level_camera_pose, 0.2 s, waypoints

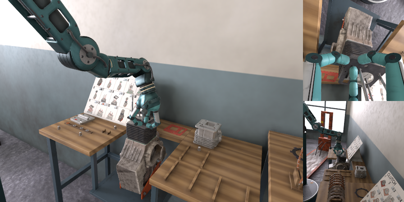R -14 357 741, -12 98 17, -77 -20 61, 21, tips 0 -18 135, 17 10 136, -17 10 136. Base. Camera 485, 1 32 95, 100 -4 0
R497589435488598517423480561021t500500500i500500500m500500500 B500500500

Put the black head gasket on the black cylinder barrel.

R497590435488598517423480561007i496498498m504498498
